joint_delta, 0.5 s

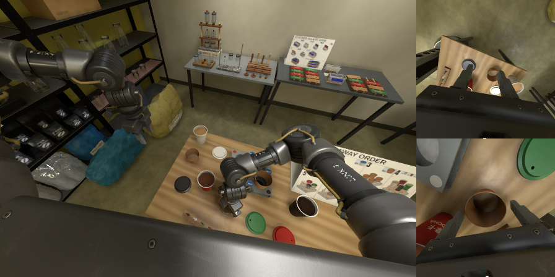R joints 69 1 -120 111 -69 -30 69, 291 -56 59, 0 0 -100, -76 -65 0, 106. L joints 112 48 -119 121 -72 6 69, 450 331 310, 0 0 -100, 100 -3 0, 55. Torso joints 889. Base. Camera 124 12 777, 60 9 -80, 15 -99 0

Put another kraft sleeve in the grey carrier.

R490504496488510492483500 B500500500
